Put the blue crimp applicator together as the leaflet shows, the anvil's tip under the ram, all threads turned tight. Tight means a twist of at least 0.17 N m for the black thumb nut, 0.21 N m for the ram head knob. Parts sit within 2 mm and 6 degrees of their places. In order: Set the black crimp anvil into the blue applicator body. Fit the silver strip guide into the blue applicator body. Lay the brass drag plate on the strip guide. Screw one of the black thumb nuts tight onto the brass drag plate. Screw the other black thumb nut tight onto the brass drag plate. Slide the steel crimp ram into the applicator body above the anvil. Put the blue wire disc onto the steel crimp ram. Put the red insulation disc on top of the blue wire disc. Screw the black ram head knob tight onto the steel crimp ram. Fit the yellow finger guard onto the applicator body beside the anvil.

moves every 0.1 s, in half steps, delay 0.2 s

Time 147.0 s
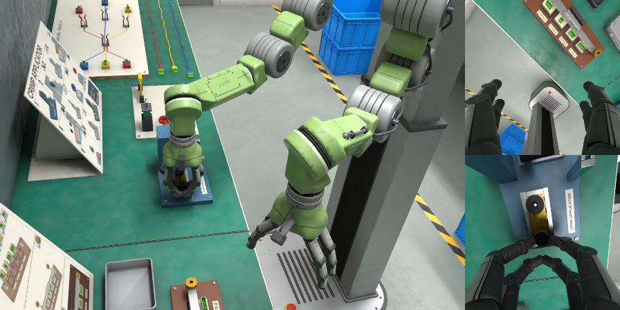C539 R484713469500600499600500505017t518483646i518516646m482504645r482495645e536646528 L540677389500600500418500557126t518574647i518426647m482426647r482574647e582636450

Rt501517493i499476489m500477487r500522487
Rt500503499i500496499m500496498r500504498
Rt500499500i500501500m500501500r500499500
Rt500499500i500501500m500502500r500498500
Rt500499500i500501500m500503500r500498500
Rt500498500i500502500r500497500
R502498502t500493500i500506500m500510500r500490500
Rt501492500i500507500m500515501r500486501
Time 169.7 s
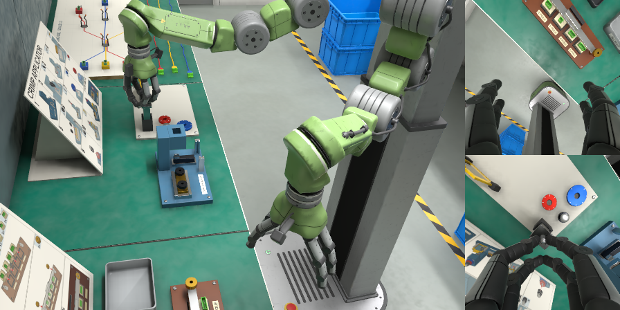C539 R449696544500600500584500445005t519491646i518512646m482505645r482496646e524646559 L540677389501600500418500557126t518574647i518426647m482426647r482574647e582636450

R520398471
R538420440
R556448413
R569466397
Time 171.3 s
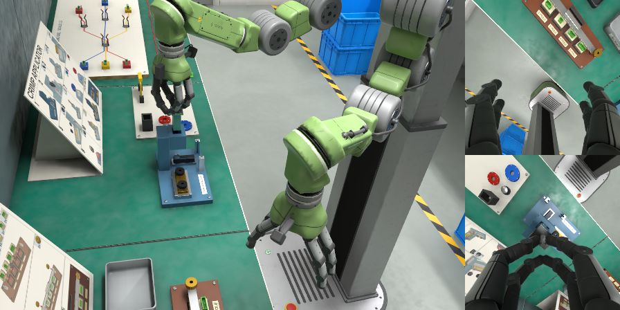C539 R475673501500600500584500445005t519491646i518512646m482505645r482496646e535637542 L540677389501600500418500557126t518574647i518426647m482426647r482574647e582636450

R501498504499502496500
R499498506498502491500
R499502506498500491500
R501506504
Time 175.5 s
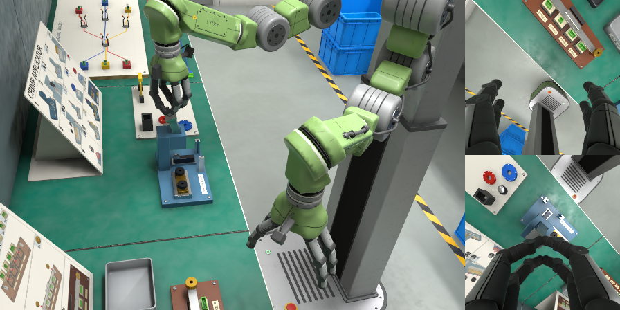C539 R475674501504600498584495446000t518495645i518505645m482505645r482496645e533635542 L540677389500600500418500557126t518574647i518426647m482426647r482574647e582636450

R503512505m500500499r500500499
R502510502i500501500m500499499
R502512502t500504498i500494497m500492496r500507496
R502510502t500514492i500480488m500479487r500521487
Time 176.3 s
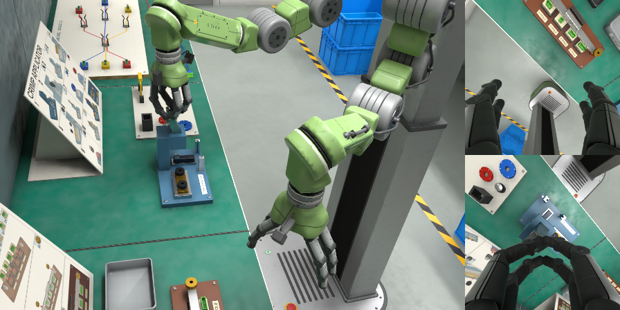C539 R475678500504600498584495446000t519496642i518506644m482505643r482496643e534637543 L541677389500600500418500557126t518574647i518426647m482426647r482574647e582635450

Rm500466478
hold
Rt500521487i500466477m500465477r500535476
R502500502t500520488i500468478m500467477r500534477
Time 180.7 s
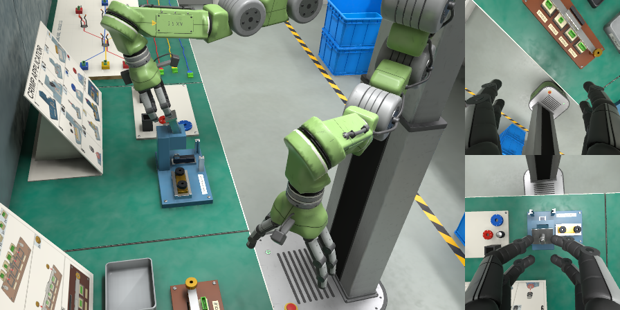C539 R468678503530595507520500402026t519479647i518521647m482521647r482479646e516623536 L540677389500600500418500557126t518574647i518426647m482426647r482574647e582635450

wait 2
R504500503t500506500i500494500m500495500r500505500
hold
Rt500506500i500494500m500495500r500505500
Rt500506500i500494500m500495500r500505500
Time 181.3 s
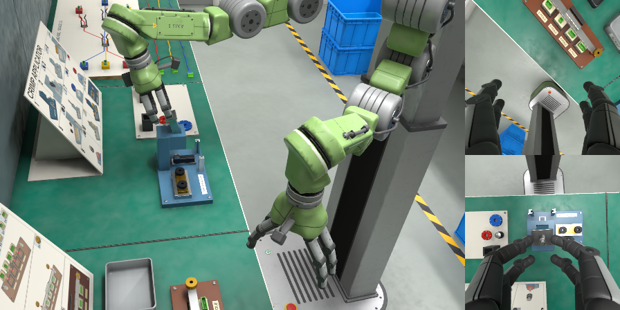C539 R468679503530595507520500402024t519480647i518520647m482520647r482480647e516624536 L540677389500600500418500557126t518574647i518426647m482426647r482574647e582635450

Rt500506500i500494500m500495500r500505500
R501498504t499506500i500494500m500495500r500505500
Rt499501499i500499499m500494500r500505500
Ri500499499m500494500r500505500
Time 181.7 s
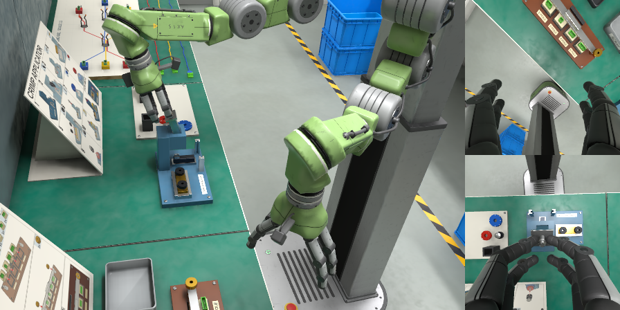C539 R468679503530595507520500402010t519487647i518513647m482514647r482486647e516624536 L540677389500600500418500557126t518574647i518426647m482426647r482574647e582635450

Rt500500499m500494500r500505500
Rm500495500r500505500
Rt500506498i500491497m500493497r500506497
Rt500515494i500479491m500482490r500517491
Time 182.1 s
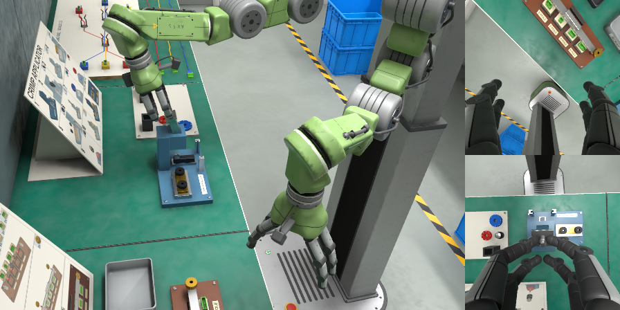C539 R468679503530595507520500402010t518487647i518513647m482508647r482491647e516624537 L540677389500600500418500557126t518574647i518426647m482426647r482574647e582635450

Rt500517492i500476488m500478487r500521488
Ri500476487r500521488
Rt500518491i500475487m500478487r500522488
Ri500474487m500477487r500523487
Rt500518491i500474486m500477486e498490500
Rt500519490i500473485m500476485r500524486
Ri500472485m500475485
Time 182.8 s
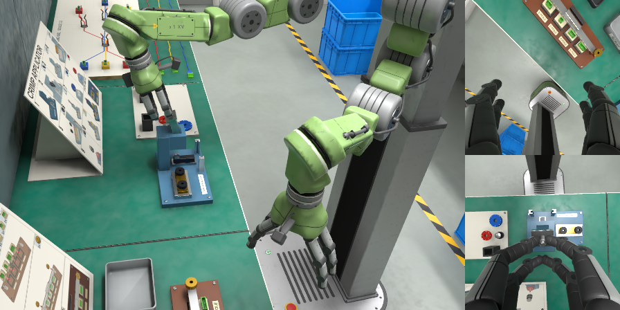C539 R468679503530595507520500402006t518490647i518511647m482505646r482494645e517624537 L540677389500600500418500557126t518574647i518426647m482426647r482574647e582635450

Rt500520489r500525485
R502494502498500502500i500471484m500474484r500526485
R506492503497500507500t500521489i500470483r500527484
R507488503495498513500t500522488i500468481m500472481r500529482
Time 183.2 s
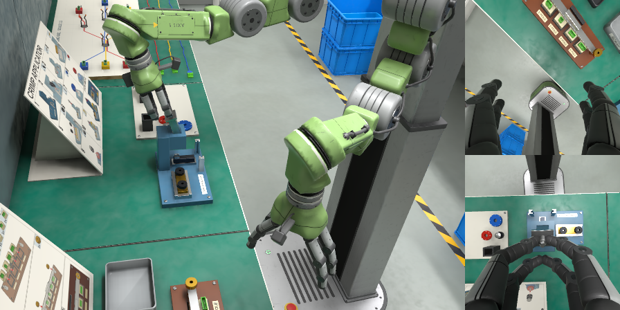C539 R468679503530595507520500402006t518490646i518511647m482504646r482494645e517623537 L540677389500600500418500557126t518574647i518426647m482426647r482574647e582635450

R511488504495498515500t500523487i500466480m500470480r500530481
R511488504495500513500t500525486i500464478m500468478r500532479
R509490504498500512500t500526485i500462476m500466476r500534477
R509494504498500512500t500527484i500462475m500465475r500534476
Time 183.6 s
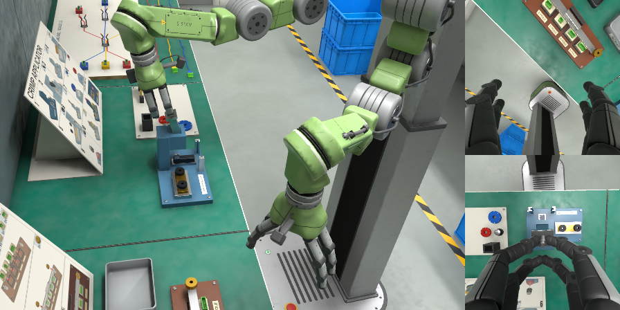C539 R469678503522597504521499402005t518490646i518511647m482504645r482495645e522627539 L540677389501600500418500557126t518574647i518426647m482426647r482574647e582635450

R509498504498500512500
R511498506498500512500
R513496505497500514500
R515498505497500514500
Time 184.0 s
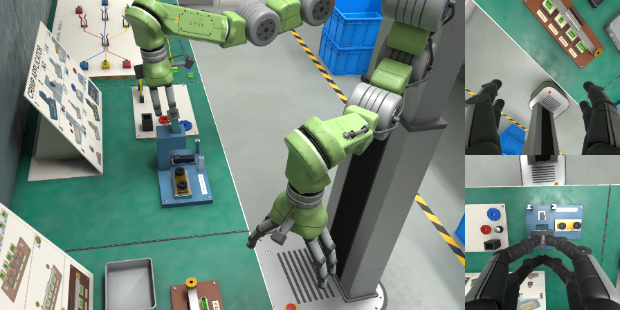C539 R471677503513599502521499402005t518490646i518511646m482504645r482495645e527631541 L540677389500600500418500557126t518574647i518426647m482426647r482574647e582635450

R513498505497500514500
R511498504498500512500
Re522474512
R504498503500500502500
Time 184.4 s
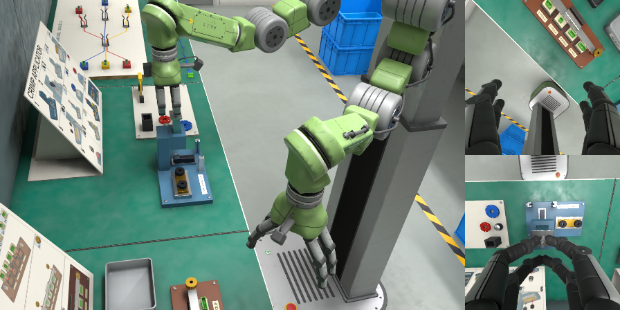C539 R473677504503600500521500402005t518490646i518511646m482504645r482495645e533637543 L540677389500600500418500557126t518574647i518426647m482426647r482574647e582635450

Re511462508
Re511462508
Re509462508
Re509462508
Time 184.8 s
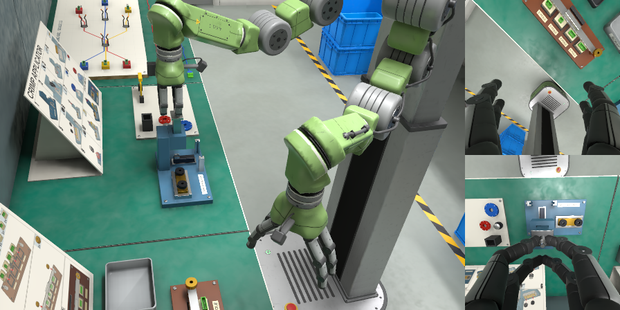C539 R473677504500600500521500402005t518490646i518511646m482504645r482495645e535638544 L540677389501600500418500557126t518574647i518426647m482426647r482574647e582635450

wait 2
R504500503
R503504505
R503508505
R502508502e502502502
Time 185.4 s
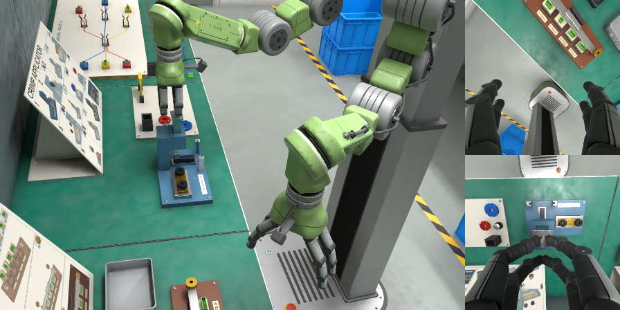C539 R474677504500600500521500402005t518490646i518511646m482504645r482495645e535638544 L540677389500600500418500557126t518574647i518426647m482426647r482574647e582635450

R502508502e502500502
R502508502e500502502
R504510503e502504502
R502508502e502504502
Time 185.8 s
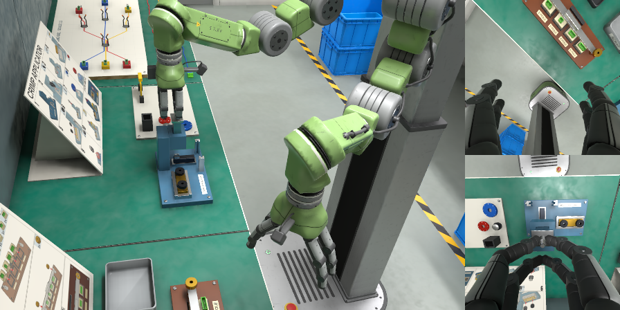C539 R474680504500600500521500402005t518490646i518511646m482504645r482495645e536639544 L540677389500600500418500557126t518574647i518426647m482426647r482574647e582635450

R502508502e502504502
R502508502
R502508502
R502508502
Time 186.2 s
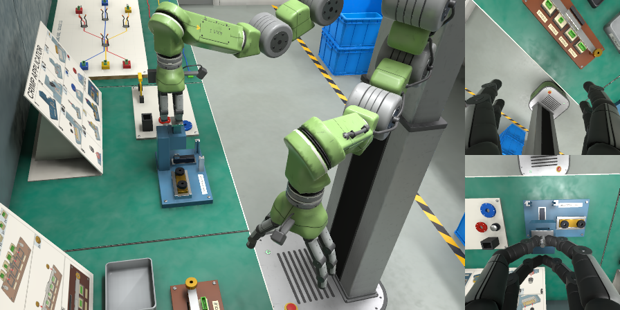C539 R474682504500600500521500402005t518490646i518511646m482504645r482495645e536640545 L540677389500600500418500557126t518574647i518426647m482426647r482574647e582635450

R504508503
R502508502
R502508502
R502508502
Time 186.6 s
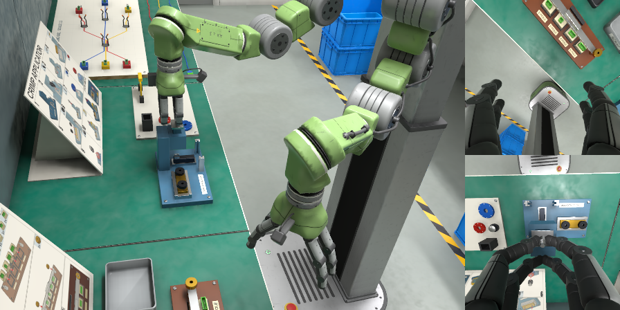C539 R474684504500600500521500402005t518490646i518511646m482504645r482495645e536641545 L540677389500600500418500557126t518574647i518426647m482426647r482574647e582635450

R502506502
R502508502i501462475
R503508505i501462475
R504508503i501462475
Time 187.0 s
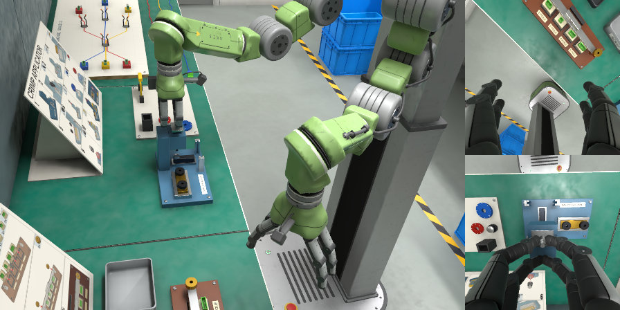C539 R474687504500600500521500402005t518490646i518511646m482504645r482495645e536643545 L540677389500600500418500557126t518574647i518426647m482426647r482574647e582635450

R502506502i501462475
Ri501462475
Ri501462475
Ri501462475
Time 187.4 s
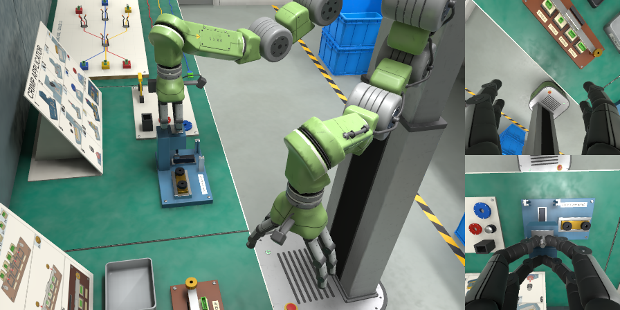C539 R473689504500600500521500402005t518490646i518511646m482504645r482495645e537644545 L540677389500600500418500557126t518574647i518426647m482426647r482574647e582635450

Ri501462475
R504500503t500514493i501479490m500481489r500519490
Rt500501500i500499500m500499500r500501500
Rt500499500i500501500m500501500r500499500
Rt500499500i500501500m500501500r500499500
Rt500498499i500501499m500501499r500499499
Rt500498499i500502499m500502499r500498499
Rt500491500i500509500m500511500r500490500
R501500504498500502500t500489500i500514500m500515501r500486501
Rt500492500i500511500
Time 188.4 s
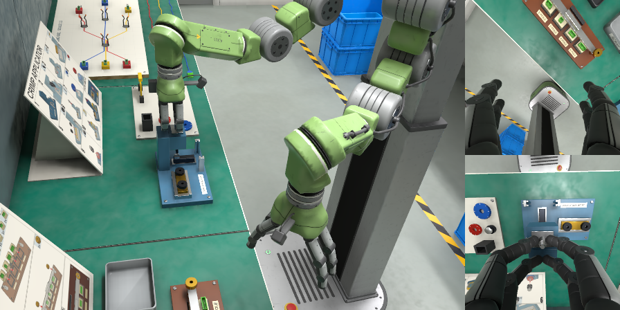C539 R474689504500600500521500402011t518487646i518514646m482507646r482492645e537644545 L540677389500600500418500557126t518574647i518426647m482426647r482574647e582635450

R502498502t500497500i500509500
Ri500503500r500496500
Ri500498500m500502500r500498500
R502492502m500501500
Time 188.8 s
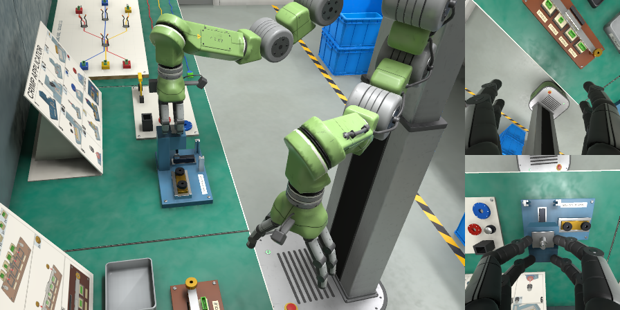C539 R474689504500600499521499402033t518477646i518526646m482521647r482479646e537644545 L540677389500600500418500557126t518574647i518426647m482426647r482574647e582635450

R502482502
R502472502
R502464502
R502470502
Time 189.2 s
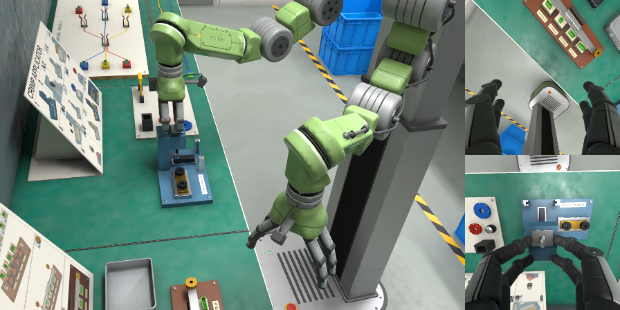C539 R474687504500600499521499402031t518477646i518524646m482523647r482477646e537643545 L540677389500600500418500557126t518574647i518426647m482426647r482574647e582635450

R502484502
hold
hold
Ri500500501
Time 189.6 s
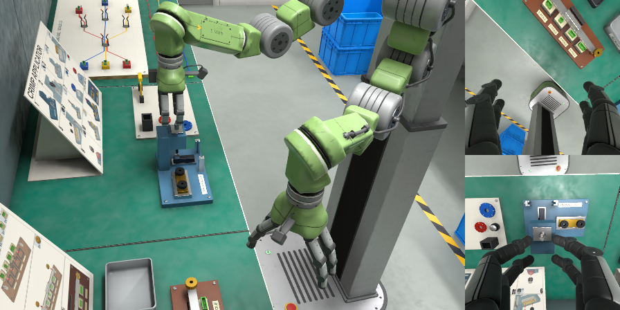C539 R474682504499600499521499402031t518477646i518524646m482523647r482477646e536641545 L540677389500600500418500557126t518574647i518426647m482426647r482574647e582635450

Rt500493503i500507503m500508502r500492502
Rt500476505i500523505m500524505r500476505
Rt500459502i500537502m500538502r500460502
Rt500458497i500541498m500541498r500460498
Ri500530495m500530495r500470495
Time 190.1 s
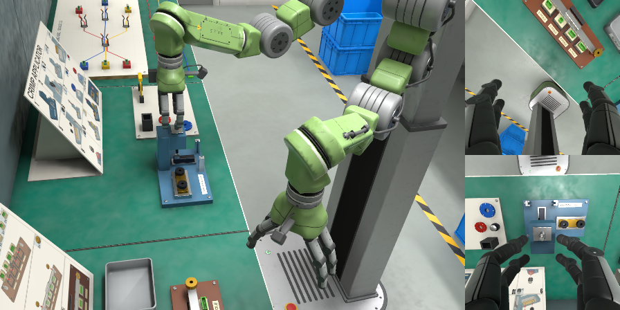C539 R474682504500600499521499402059t518462651i518537651m482537651r482463650e536641545 L540677389500600500418500557126t518574647i518426647m482426647r482574647e582635450

Rt500487496i500517496m500517496
Rt500495499
hold
Rt500499500r500499500
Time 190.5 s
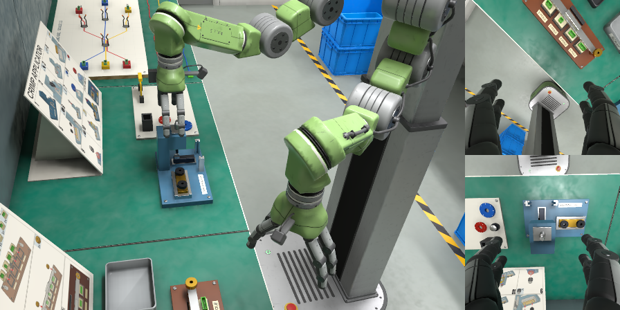C539 R474682504500600499521499402126t518427647i518573647m482572647r482428647e536641545 L540677389500600500418500557126t518574647i518426647m482426647r482574647e582635450

R501498504t500506500i500497500m500497500r500503500
R501494516t500513500i500491500m500491500r500509500
R502492531t500512500i500488500m500488500r500512500
R503492547t500510500i500489500m500489500r500512500
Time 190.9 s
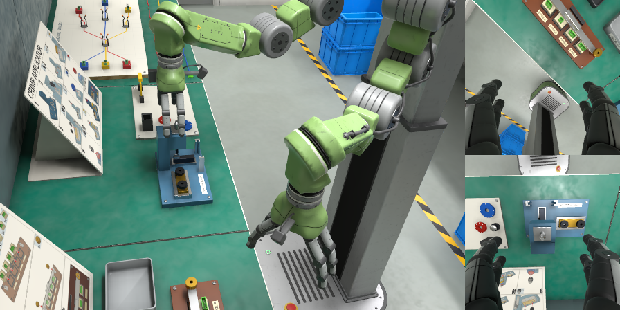C539 R474682504500600499521499402126t518429647i518572647m482572647r482428647e536641545 L540677389500600500418500557126t518574647i518426647m482426647r482574647e582635450

R504496564t500506500i500489500m500489500r500512500
R505508580t500505500i500489500m500489500r500512500
R507522593t500505500i500489500m500489500r500512500
R507542593502500498500t500505500i500489500m500489500r500512498
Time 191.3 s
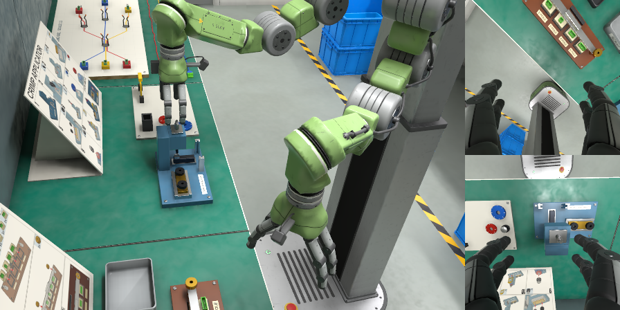C539 R474681515499600499521499402100t518442647i518558647m482557647r482444647e539641549 L540677389500600500418500557126t518574647i518426647m482426647r482574647e582635450

R507556589t500507500i500489496m500489496r500512494
R509572581t500508500i500489492m500489491r500513488
R510578573502502500500t500509499i500488486m500488486r500512486
R512582565t500509495i500489487m500489487r500506492
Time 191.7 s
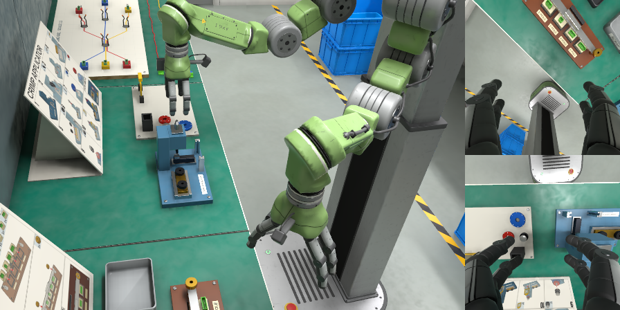C539 R476690533500600499521499402078t518449647i518543645m482543645r482459643e545646558 L540677389500600500418500557126t518574647i518426647m482426647r482574647e582635450

R513580560t500509492i500496493m500496493r500503495
R513570549t500509489i500497497m500497497r500502498
R512558541t500511490i500501500m500501500r500499500
R510542531t500510498i500492497m500493497r500506498
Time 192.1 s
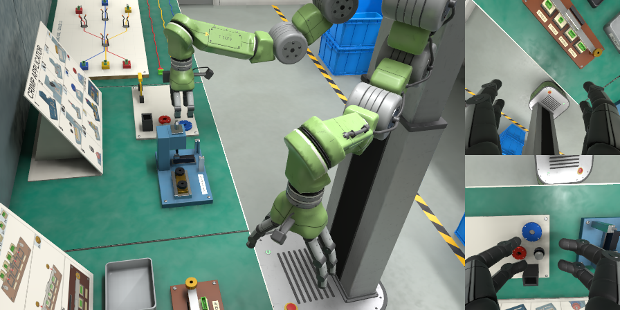C539 R478707546501600500521500402055t518461641i518532632m482531631r482469632e552654563 L540677389500600500418500557126t518574647i518426647m482426647r482574647e582635450

R508532522t500497502i500499499m500499499r500501499
R504516511t500498499i500499499r500501499
Rt500500494m500502501
Rt500505496i500493498m500493498r500507498
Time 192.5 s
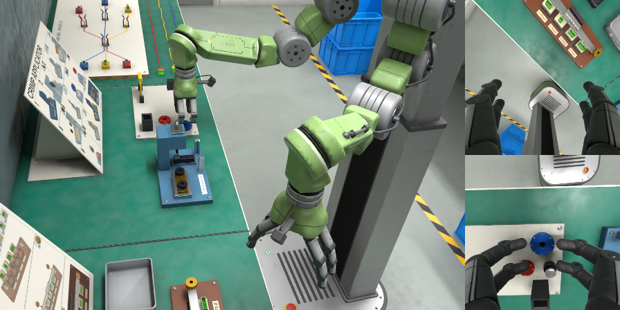C539 R480716552500600500521500402045t518467637i518528630m482528630r482472630e555657565 L540677389500600500418500557126t518574647i518426647m482426647r482574647e582635450

Rt500510497i500485494m500485494r500515494
Rt500499499i500500501m500499500r500499500
Rt500498498i500507502m500507502r500493502
Rm500510504
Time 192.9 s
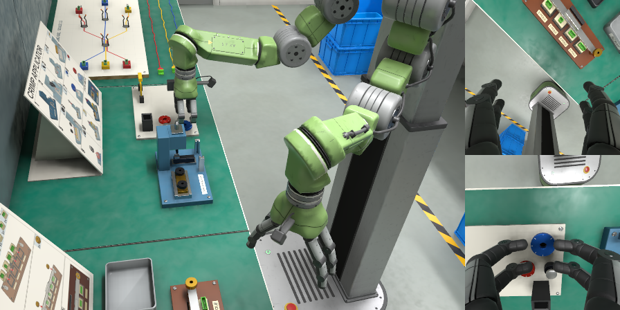C539 R480716552500600500520500402031t518474632i518520627m482521627r482480627e556657565 L540677389500600500418500557126t518574647i518426647m482426647r482574647e582635450

R500500500t500499500
hold
hold
R502498500
